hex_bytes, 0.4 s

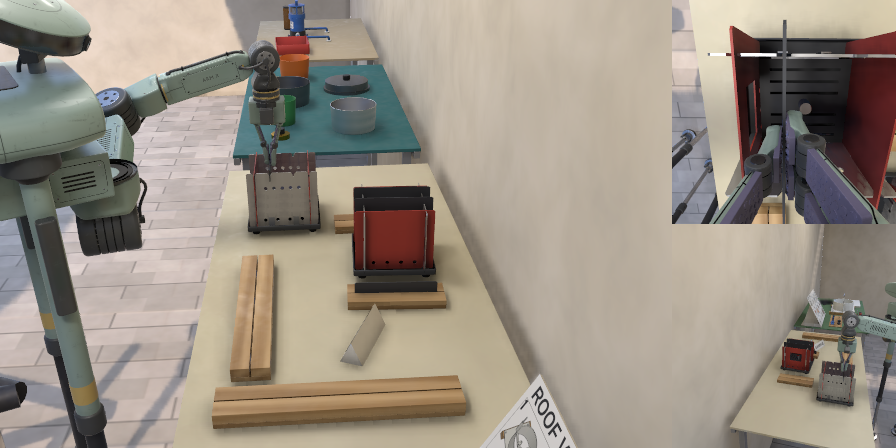R -175 633 1650, 0 100 0, 100 0 6, 2. Base. Camera 805, -1 45 90, 100 2 0

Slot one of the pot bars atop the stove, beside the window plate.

8007FE821800800800FFF800800800
